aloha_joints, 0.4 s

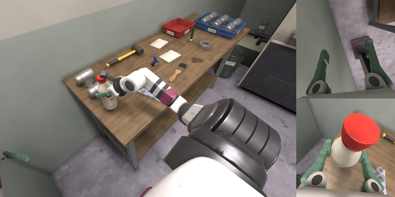R joints 17 33 95 -135 56 -11, 565 -239 151, 78 26 -57, 31 -95 0, 70. L joints 50 5 53 9 -101 11, 563 212 66, 0 0 -100, 0 -100 0, 100. Torso joints 862. Camera 105 -55 626, 44 -46 -77, -72 -69 0
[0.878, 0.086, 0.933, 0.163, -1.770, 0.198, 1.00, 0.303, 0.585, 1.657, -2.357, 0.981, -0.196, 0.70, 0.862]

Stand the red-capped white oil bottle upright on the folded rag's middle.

[0.875, 0.087, 0.938, 0.164, -1.772, 0.198, 1.00, 0.205, 0.809, 1.546, -2.029, 0.827, -0.369, 0.61, 0.862]
